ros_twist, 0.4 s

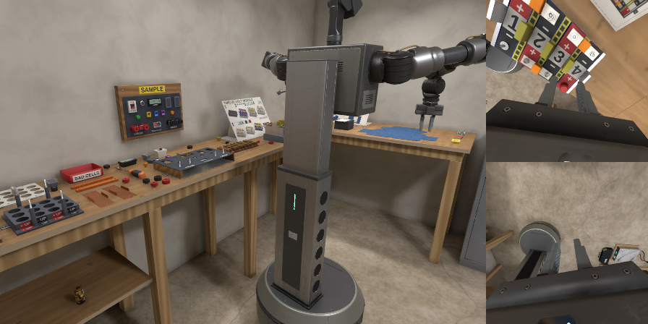R 502 -291 1032, 0 0 -100, 38 -92 0, 27. L 536 563 1032, -1 -1 -100, 87 50 -1, 37. Base. Camera -1163 -673 1321, 67 68 -30, 71 -71 0

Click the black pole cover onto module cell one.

right_twist: {linear: {x: 0.000, y: 0.000, z: 0.000}, angular: {x: 0.00, y: 0.00, z: 0.00}}
right_gripper: {position: 0.027}
left_twist: {linear: {x: 0.000, y: 0.000, z: 0.000}, angular: {x: 0.00, y: 0.00, z: 0.00}}
left_gripper: {position: 0.037}
cmd_vel: {linear: {x: -0.099, y: -0.001}, angular: {z: 0.040}}
